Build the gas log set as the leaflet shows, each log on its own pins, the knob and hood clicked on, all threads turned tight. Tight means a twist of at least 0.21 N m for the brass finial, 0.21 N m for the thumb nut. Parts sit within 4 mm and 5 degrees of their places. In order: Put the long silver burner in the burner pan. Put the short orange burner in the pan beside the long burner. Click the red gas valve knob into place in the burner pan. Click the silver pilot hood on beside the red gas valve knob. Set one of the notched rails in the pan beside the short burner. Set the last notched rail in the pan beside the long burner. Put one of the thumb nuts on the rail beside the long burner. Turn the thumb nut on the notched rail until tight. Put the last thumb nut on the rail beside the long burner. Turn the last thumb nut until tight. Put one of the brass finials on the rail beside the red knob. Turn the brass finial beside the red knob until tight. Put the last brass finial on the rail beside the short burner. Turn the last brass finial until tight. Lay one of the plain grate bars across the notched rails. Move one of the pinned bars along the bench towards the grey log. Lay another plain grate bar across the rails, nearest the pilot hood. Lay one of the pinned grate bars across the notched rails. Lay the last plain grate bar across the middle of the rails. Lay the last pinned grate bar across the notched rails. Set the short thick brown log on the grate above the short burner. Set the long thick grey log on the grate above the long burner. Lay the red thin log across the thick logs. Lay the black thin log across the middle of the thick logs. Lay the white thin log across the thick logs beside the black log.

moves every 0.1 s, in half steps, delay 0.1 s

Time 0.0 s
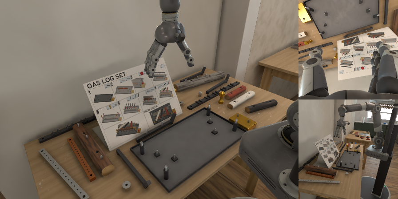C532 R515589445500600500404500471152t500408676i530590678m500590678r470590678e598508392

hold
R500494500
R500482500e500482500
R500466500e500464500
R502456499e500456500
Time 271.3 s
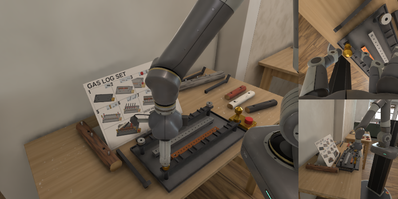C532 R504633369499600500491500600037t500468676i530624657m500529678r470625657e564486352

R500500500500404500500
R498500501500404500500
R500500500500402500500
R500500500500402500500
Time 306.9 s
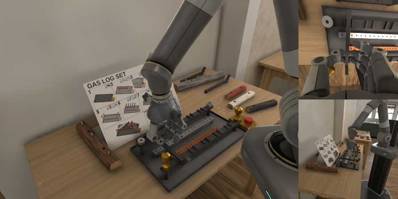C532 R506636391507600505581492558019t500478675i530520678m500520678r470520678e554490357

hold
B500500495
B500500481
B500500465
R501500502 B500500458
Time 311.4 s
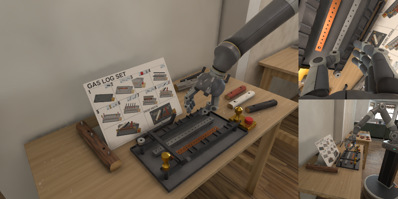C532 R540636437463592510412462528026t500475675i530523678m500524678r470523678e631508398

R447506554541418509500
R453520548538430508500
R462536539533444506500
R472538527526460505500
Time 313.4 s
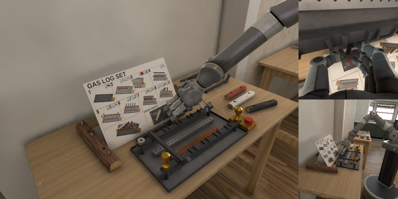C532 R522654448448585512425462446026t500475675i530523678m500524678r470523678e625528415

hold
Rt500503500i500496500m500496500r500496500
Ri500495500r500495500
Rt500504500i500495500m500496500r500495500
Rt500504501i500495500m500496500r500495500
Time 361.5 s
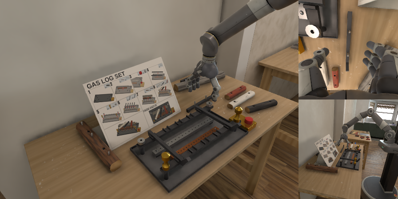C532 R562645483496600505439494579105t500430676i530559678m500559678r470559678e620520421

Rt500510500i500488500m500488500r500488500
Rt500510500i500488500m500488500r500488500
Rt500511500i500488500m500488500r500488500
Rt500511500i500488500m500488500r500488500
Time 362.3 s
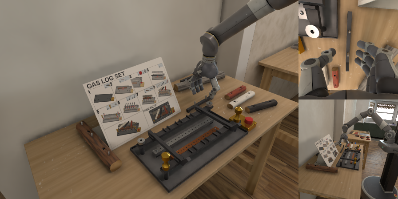C532 R562645483496600505439494579055t500453676i530530678m500531678r470530678e620520421

Rt500512500i500495500m500494500r500495500
Rt500512500i500496500m500496500r500496500
Rt500512500
Rt500502500i500499500r500499500
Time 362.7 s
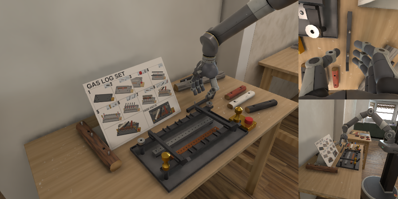C532 R562645483496600505439494579034t500466676i530524678m500523678r470524678e620520421

Rt500503499i500497499m500497499r500497499
Rt500505500i500499500m500500499r500499500
Rt500505500
Rt500504500m500501500
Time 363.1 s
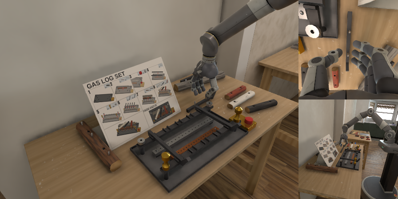C532 R562645483496600505439494579026t500473676i530522678m500522677r470522678e620520421

Ri500499500m500499501r500499500
Rt500504499i500497499m500497500r500497499
Rt500501500i500500499m500501500r500500499
Rt500501500i500501500m500501500r500501500
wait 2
R498512501
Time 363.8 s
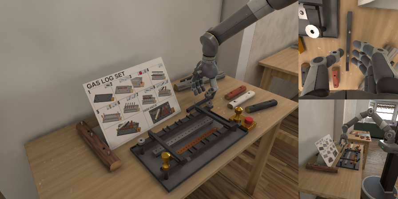C532 R562645483496600505439494579023t500475676i530522678m500522678r470522678e620520421

R496528502
R496542502
R496550502
R497546499
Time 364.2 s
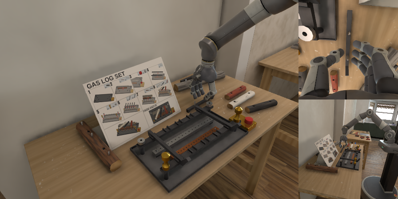C532 R562652484496600505439494579023t500475676i530522678m500522678r470522678e619523423

R497536499
R500520500
R500508500t500504500i500496500m500496500r500496500
R500504500m500495500
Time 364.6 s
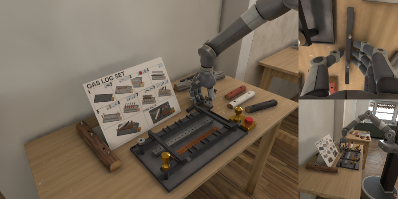C532 R561659484496600505439494579022t500476676i530521678m500521678r470521678e617527425

Rt500504500i500495500r500495500
Rt500504500i500495500m500495500r500495500
Rt500504500i500495500m500495500r500495500
R502500499t500504500i500495500m500495500r500495500
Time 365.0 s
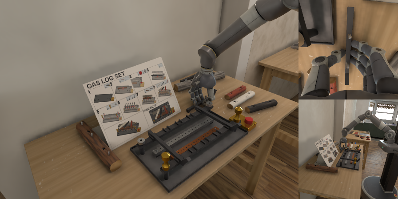C532 R561659484496600505439494579012t500480676i530516678m500516678r470516678e617528425

Rt500501500i500499500m500499500r500499500
Rt500515494i500493497m500493497r500493497
Rt500529485i500485493m500485493r500485493
Rt500538476i500479490m500479490r500479490
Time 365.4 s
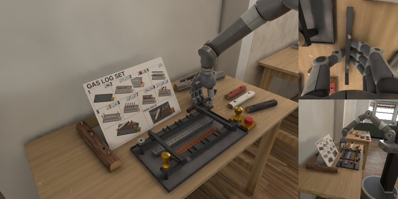C532 R561659484496600505439494579009t500482676i530514678m500514678r470514678e617527425

Rt500537477
R498492501i500479490m500479490r500479490
R499478498500502500500
R497458493500506500500
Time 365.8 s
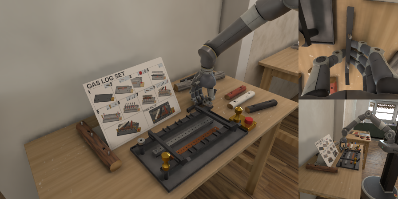C532 R561658484496600505440494579007t500484674i530514678m500514678r470514678e617526425

R498440484500512500500
R494422470500520500500e508450462
R491410456500532500500
R488418434499548498500
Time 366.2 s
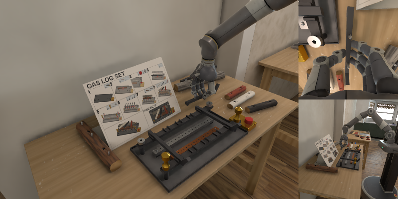C532 R560642477496600506453493588007t500484674i530514678m500514678r470514678e619515416

R482442410497564499500
R478466394497574499500
R479476392497578497500
R478482390497580497500
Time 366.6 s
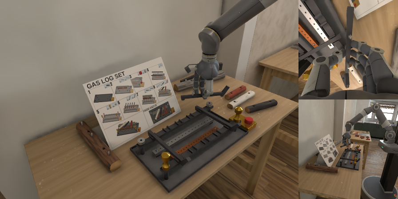C532 R556633455500600505506495600007t500484674i530514678m500514678r470514678e613503399

R481490391499580498500
R481498397501576497500
R481508406501568497500e478486457
R483520418499558498500
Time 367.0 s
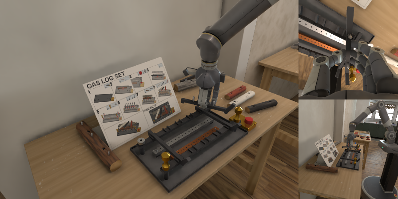C532 R552633432504600505560494580007t500484674i530514678m500514678r470514678e608498386

R488530436499548498500
R491530452500536500500
R494526470500520500500
R498518486499510498500
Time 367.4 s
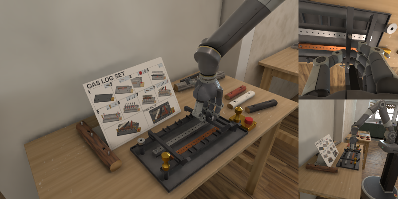C532 R550640421505600504579493561007t500484674i530514678m500514678r470514678e603498383

R500506496500504500500
hold
hold
hold
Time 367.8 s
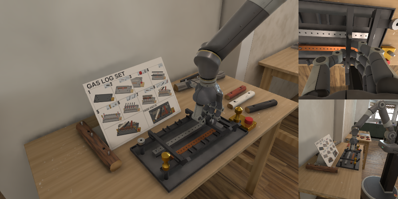C532 R550641420505600504580493559007t500484674i530514678m500514678r470514678e602499382

R498500501
R499502503501500497500
R498506505502502495500
R498508505502502495500
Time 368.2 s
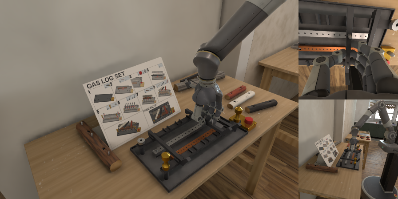C532 R549642421507600505581491559007t500484674i530514678m500514678r470514678e601500383

R498508505503500497500
R499506503
R500506500t500535479i500478490m500478490r500478490
R500508500
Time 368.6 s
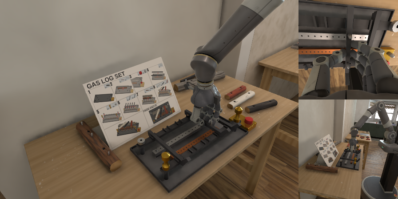C532 R549644422509599506581489558007t500484674i530514678m500514678r470514678e598501383

R500510500499502498500
R500508500
R500504500500500500500
hold
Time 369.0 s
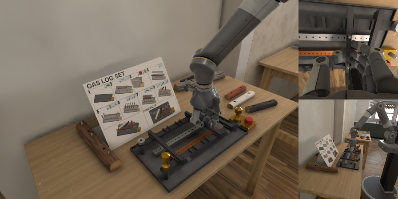C532 R549646422509599506581489558007t500483674i530514678m500514678r470514678e597502384

hold
Rt500519492i500489496m500489496r500489496
Rt500499500i500499500m500499500r500499500
Rt500498500i500501500m500501500r500501500
Rt500498500i500503500m500503500r500503500
Rt500498500i500503500
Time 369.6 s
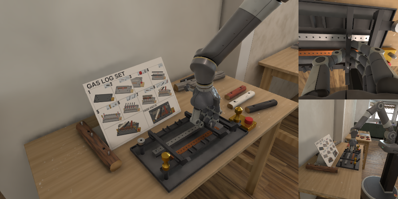C532 R549646422509599506581489558011t500481675i530515678m500515678r470515678e597502384

Rm500502500r500502500
R501496502
R501484502i500502500m500503500r500503500
R500468500i500502500
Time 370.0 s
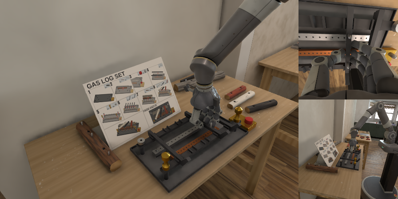C532 R549646422509599506581489558015t500479675i530518678m500517678r470517678e597502384

R501450497
R500438500
R500446500t500499501i500501500
R500464500
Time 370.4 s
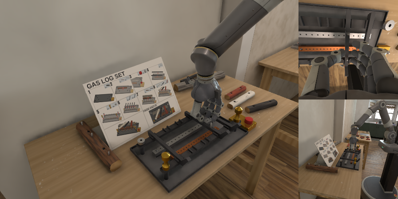C532 R549634422509599506581489558018t500479675i530519678m500520678r470520678e604497379

R500484500i500501500
Rt500499500
hold
hold
hold
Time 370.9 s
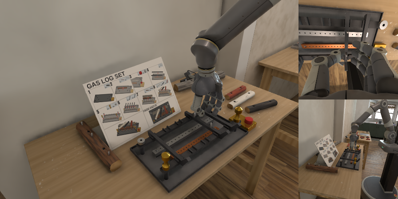C532 R549631422509599506581489558019t500477676i530520678m500520678r470520678e605496378

B500500498
B500500488
B500500473
R502500504m500501500 B500500461
B500500460
